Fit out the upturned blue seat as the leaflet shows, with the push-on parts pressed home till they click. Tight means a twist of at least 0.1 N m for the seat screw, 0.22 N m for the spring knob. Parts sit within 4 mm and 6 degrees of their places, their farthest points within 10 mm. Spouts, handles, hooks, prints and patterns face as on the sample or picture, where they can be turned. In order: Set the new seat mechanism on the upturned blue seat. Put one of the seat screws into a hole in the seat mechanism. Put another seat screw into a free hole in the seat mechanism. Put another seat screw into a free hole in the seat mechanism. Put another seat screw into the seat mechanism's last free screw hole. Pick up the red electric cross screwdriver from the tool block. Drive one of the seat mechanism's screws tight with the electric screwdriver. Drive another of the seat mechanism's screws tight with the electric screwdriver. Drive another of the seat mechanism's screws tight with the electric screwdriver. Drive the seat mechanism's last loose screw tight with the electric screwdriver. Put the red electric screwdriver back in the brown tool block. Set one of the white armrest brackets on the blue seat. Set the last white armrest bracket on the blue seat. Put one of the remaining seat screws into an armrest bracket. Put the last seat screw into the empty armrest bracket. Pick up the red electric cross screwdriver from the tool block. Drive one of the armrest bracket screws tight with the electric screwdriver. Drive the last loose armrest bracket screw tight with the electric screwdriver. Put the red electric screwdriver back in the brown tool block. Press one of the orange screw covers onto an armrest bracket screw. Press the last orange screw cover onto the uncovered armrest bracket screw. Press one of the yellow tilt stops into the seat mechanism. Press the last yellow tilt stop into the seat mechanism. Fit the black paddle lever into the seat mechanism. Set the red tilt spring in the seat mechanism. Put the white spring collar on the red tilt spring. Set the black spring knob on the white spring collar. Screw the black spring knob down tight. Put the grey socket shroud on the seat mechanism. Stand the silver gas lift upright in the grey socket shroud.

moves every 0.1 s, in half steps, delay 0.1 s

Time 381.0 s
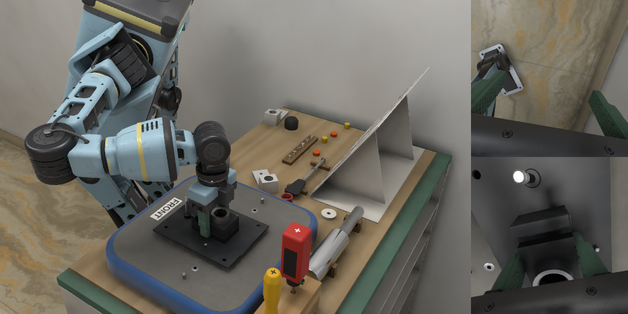C533 R488682458500600500557500582056e411629451 L420831667497599510555494583110e433701666

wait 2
R500492506
R503492509502498501500
R503492509
R504494507
R502500507
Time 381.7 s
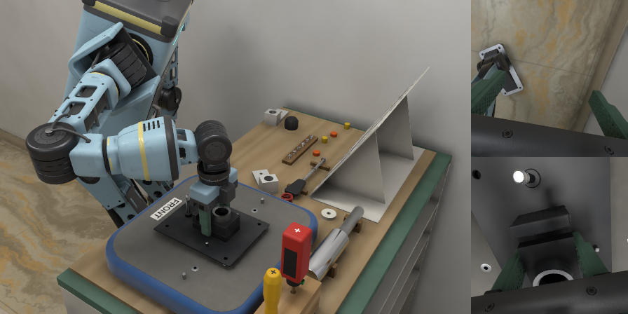C533 R488682459499600501556499583056e412629451 L420831667497599510555494583110e433701666

R499504504
R498506501
R500504500
R502500501
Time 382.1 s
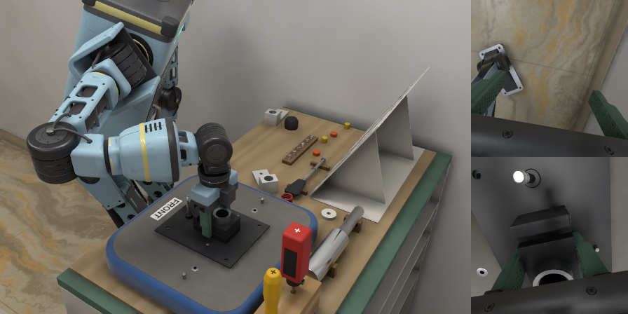C533 R488684460499600501556499583056e412628451 L420831667497599510555494583110e433701666

hold
R500498500
hold
R500492500
hold
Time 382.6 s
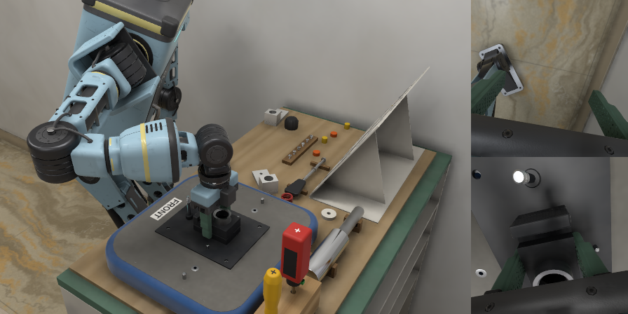C533 R489685460499600501556499583056e412628451 L420831667497599510555494583110e433701666

hold
hold
R499500502500500500510
hold
hold
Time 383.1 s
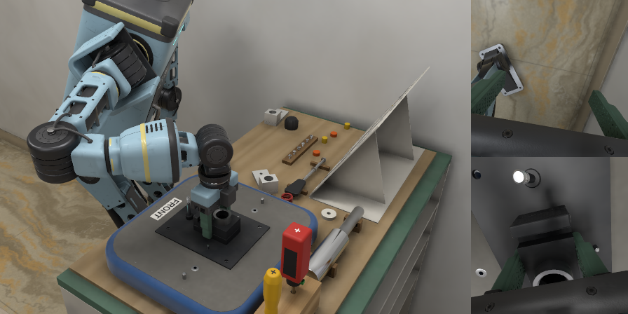C533 R489685460499600501556499583065e412628451 L420831667497599510555493583110e433701666

hold
R500500500
R500488500
R500470500
R499444502
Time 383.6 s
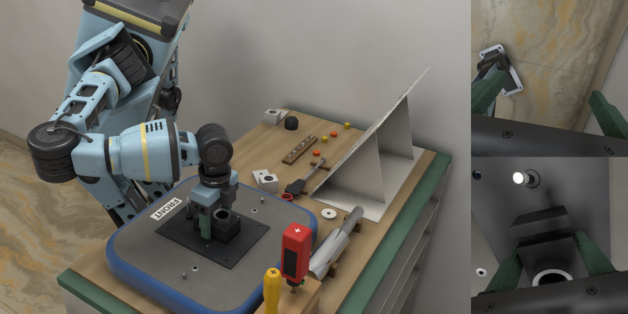C533 R489684460499600501556500583066e412628451 L420831667497599510555494583110e433701666

R501420504500502500500
R512414522500510500500
R524422545500518500461
R537454565500526500500
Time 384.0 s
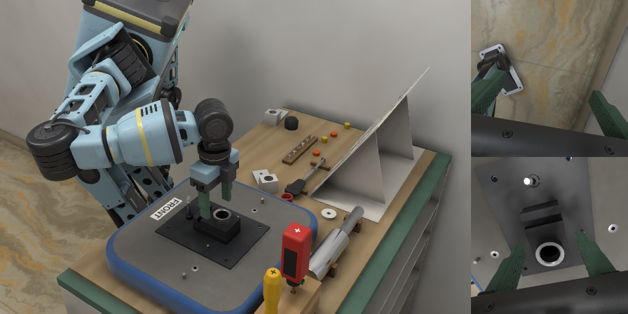C533 R490666463500600501560499580066e417624450 L420831667497599510555494583110e433701666

R545490580500532500500
R547516587500534500500
R549526588502536501500
R549530588502536501500
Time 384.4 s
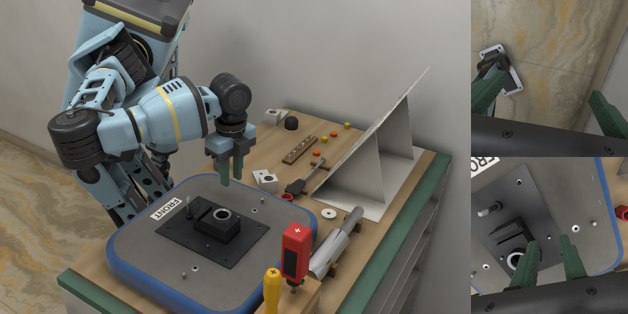C533 R498664478500600500575500566027e427618449 L420831667497599510555494583110e433701666

R549532588501536498500e587458509
R549532588501536498500e590454519 Le500500500
R549528588502536499500
R549530588502534499500
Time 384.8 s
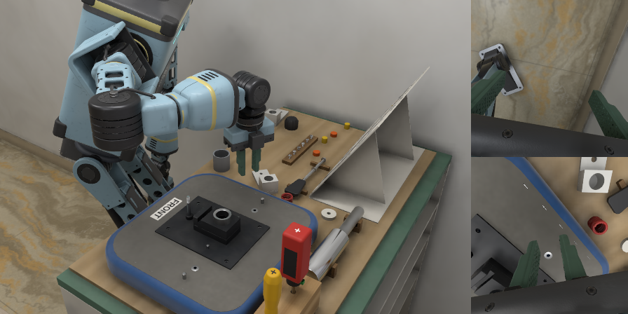C533 R510672499499600500591501541027e452607453 L420831667497599510555494583110e433701666

R549530588501534498500
R549532588501536498500
R549532588502536499500e596484556
R549530588502536501500 Le500500500
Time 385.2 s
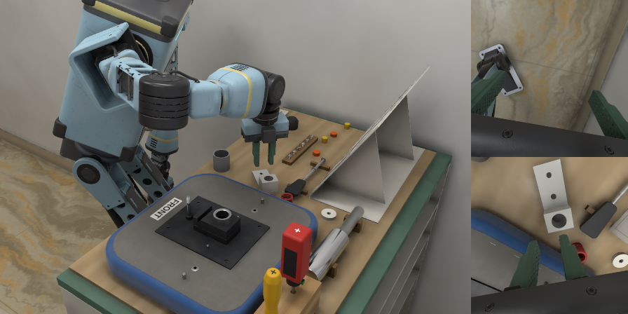C533 R520678518500600500599500516027e473603463 L420831667497599510555494583110e434701667

R547528587500536500500
R547530587501536498500
R548532585501534498500
R544528582501532498500
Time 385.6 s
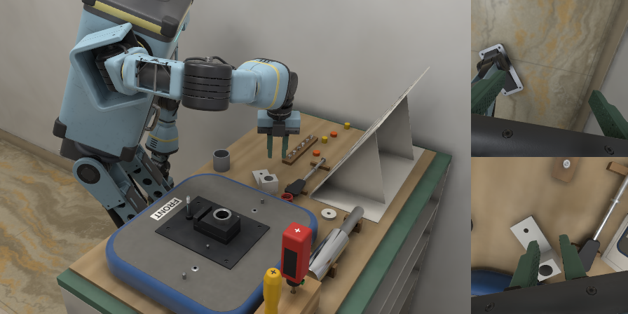C533 R529684535499600500600501492027e487603475 L420831667497599510555494583110e433701666

R542526577500530500500
R532520560502524501500
R522514540502518499500
R511506518501510498500
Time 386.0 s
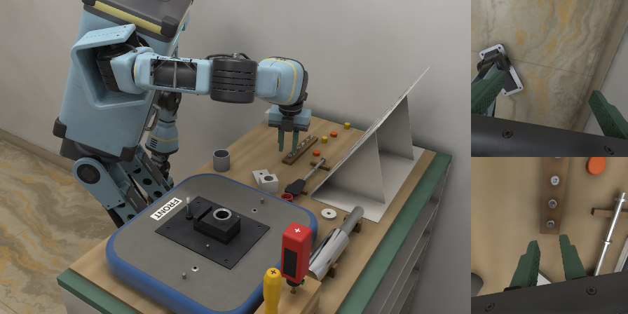C533 R537690551499600500596501471027e500607489 L420831667497599510555494583110e433701666

R505502506
hold
hold
hold
hold
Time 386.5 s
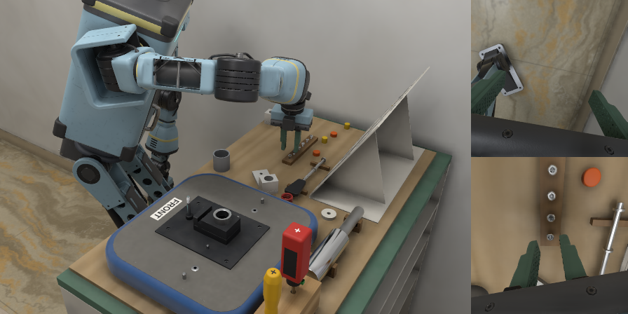C533 R539691553500600500594500467027e501608492 L420831667497599510555494583110e433701666

R501500498
R501500496
hold
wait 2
R499512502
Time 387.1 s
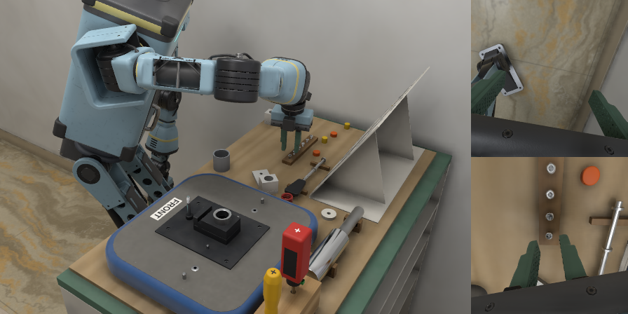C533 R539691553500600500594500467027e501608491 L420831667497599510555494583110e433701666

R499524504e506506508
R499528504 Le500500500
R501524502
R499516502
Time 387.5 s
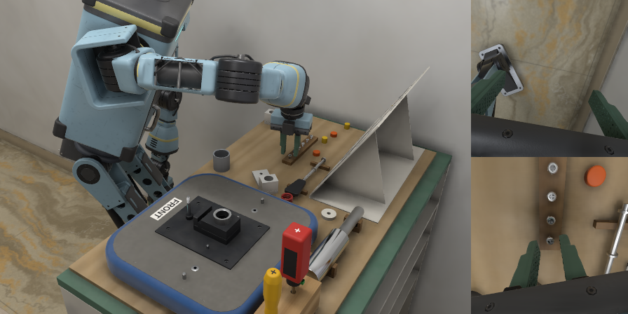C533 R539695553500600500594500467027e502609493 L420831667497599510555493583110e433701667

R499510502
hold
R500502500
R500500500500500500473
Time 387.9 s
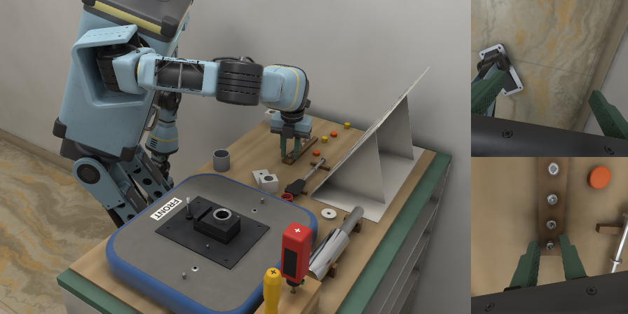C533 R539697554500600500594500467027e502610493 L420831667497599510555494583110e433701666

hold
hold
R500500500
hold
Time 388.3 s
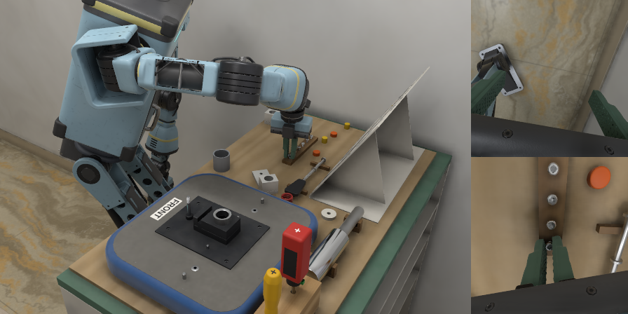C533 R539697554500600500594500467009e502610493 L420831667497599510555494583110e433701666

hold
R499480498
R497458491
R489446461500504500500
R479448431500506500500
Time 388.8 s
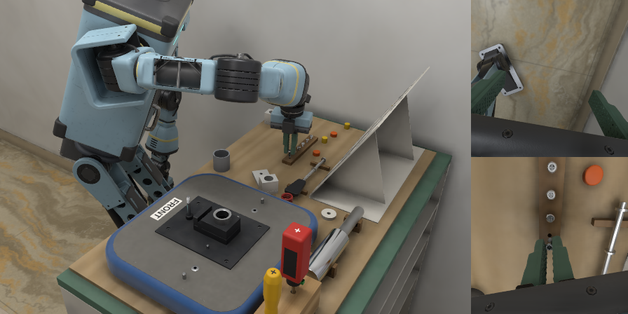C533 R538690550500600500594500466009e499607489 L420831667497599510555494583110e433701666

R472450410500508500500
R471456402499508502500e431474423
R470462399499508502500
R470466399499508502500
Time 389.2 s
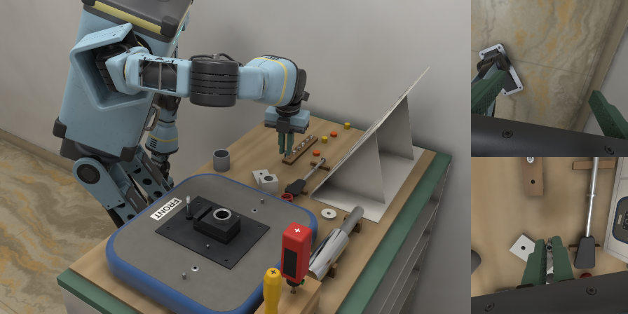C533 R532680530500600501592500460009e485602473 L420831667497599510555494583110e433700666

R469474395500508500500
R467480392500508500500
R467486392498508501500e415510448
R467490392498510501500e417512457
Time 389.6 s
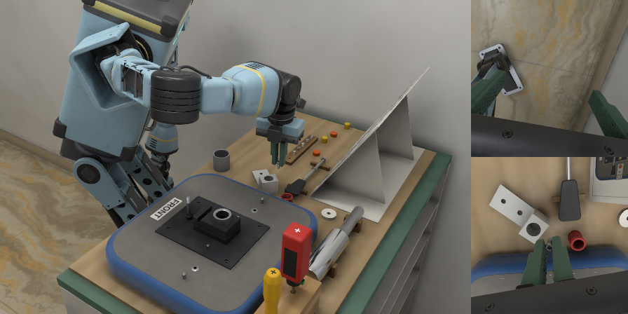C533 R526676510500600501590501455009e471603462 L420831667497599510555494583110e433701666

R467496394499510502500e418520461 Le503500505
R467504392500508500500e420528468
R467512392500508500500
R467516394498508499500
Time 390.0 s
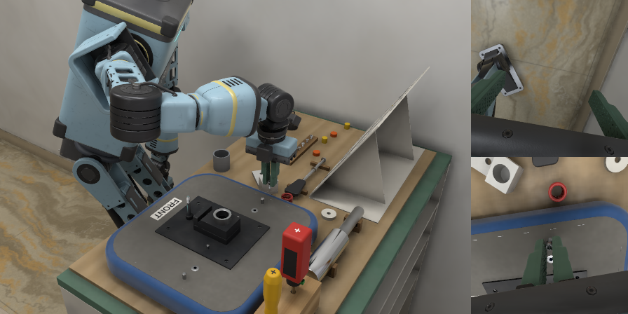C533 R518676484500600502586501449009e449609452 L420831667497599510555494583110e433701666

R468520399498508501500
R472520406499508502500
R478516427500506500500
R486510450498504499500
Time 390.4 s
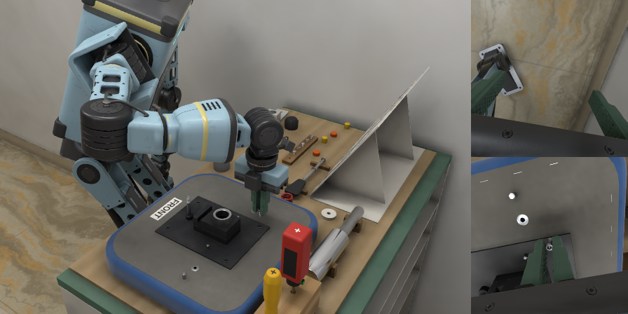C533 R513680466499600502583501445009e439614449 L420831667497599510555494583110e433701666

R493506475
R498502493
hold
hold
hold
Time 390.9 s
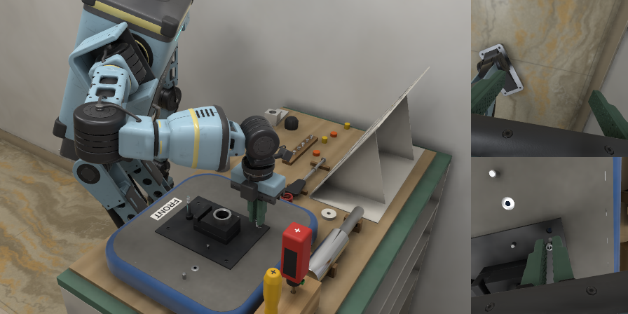C533 R512681461500600501583500444009e436616449 L420831667497599510555494583110e433701666

hold
hold
R501500502
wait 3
R503502503503500505500
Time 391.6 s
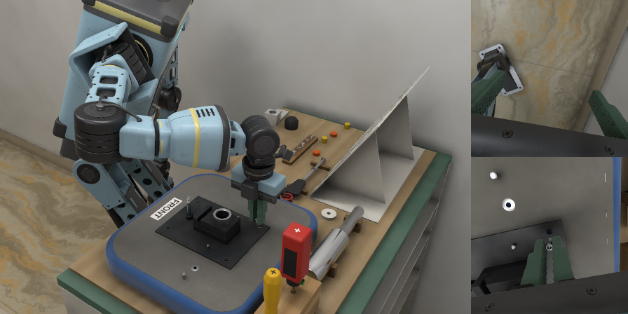C533 R512681461500600501583500444009e436616449 L420831667497599510555494583110e433701666

R507502506503500509500
R508504507502500509500
R507504504
R504508501
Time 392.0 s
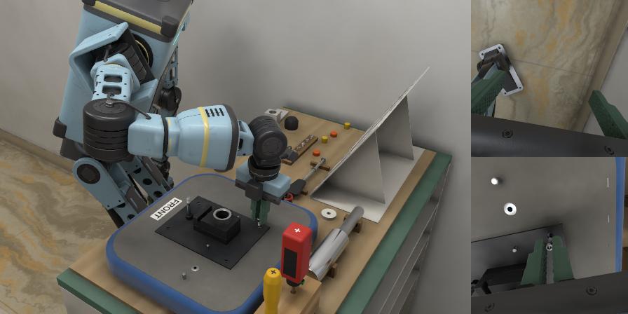C533 R513681462494600502583506444009e441614450 L420831667497599510555494583110e433701666

R500512500
R500514500
R500514500
R500514500
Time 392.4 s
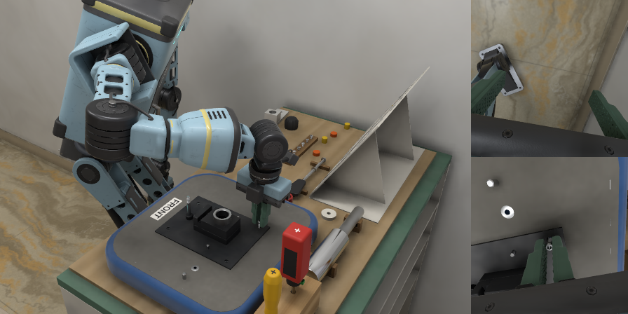C533 R513684462495600502582506444009e441615450 L420831667497599510555494583110e433701666

R500514500
hold
hold
R499502502500500500510
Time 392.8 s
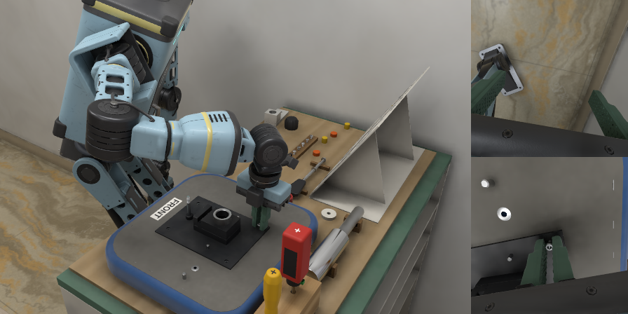C533 R513686462495600502583505444009e441615450 L420831667497599510555494583110e433701666

hold
hold
hold
R500498500
R501482502
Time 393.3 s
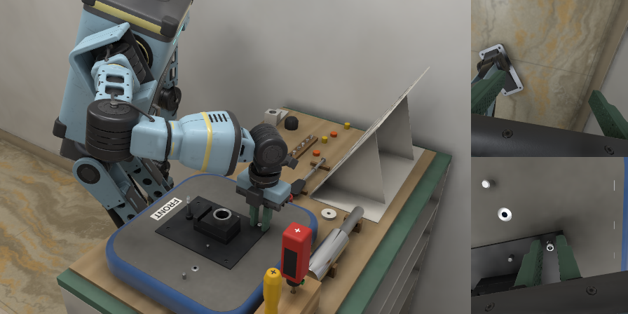C533 R513686463495600502582505444019e441615450 L420831667497599510555494583110e433701666

R503468509
R511468539
R523476569499500498508
R530486588
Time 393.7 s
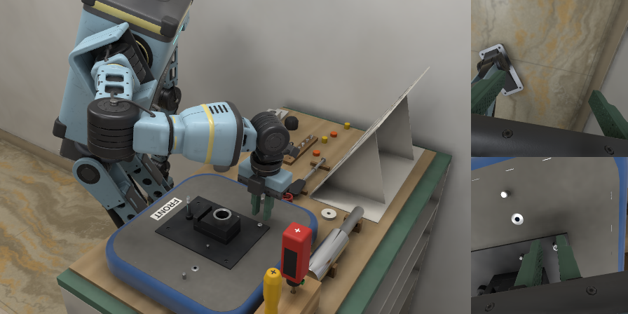C533 R516680471495600502583505444027e444613450 L420831667497599510555494583110e433701666

R532494597
R531498599e565476519
R531502599501500498500e568476524
R533502600e571480529
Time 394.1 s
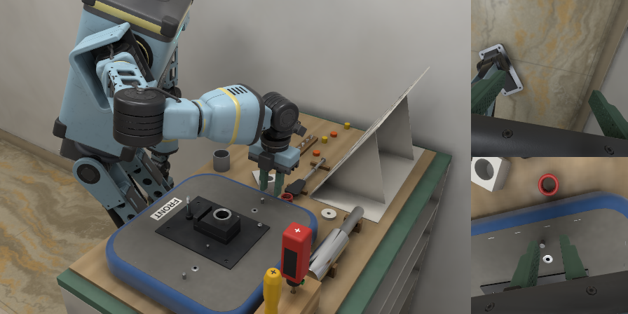C533 R522679491496600501583504444027e458609455 L420831667497599510555494583110e433700666

R531506599e573486534
R531508599501500498500e574486539
R531510599e574490545
R531514599e574494551
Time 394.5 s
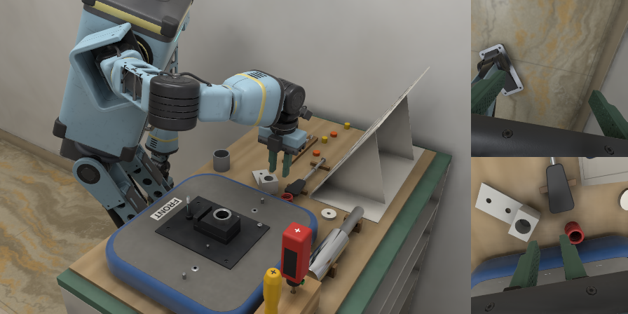C533 R529681513497600501583503444027e474606463 L420831667497599510555494583110e433701667

R531514599501500498500e573496555 Le499500496
R532518597e570500560
R530520596501500498500e567504564 Le503502505
R530520596e563504569
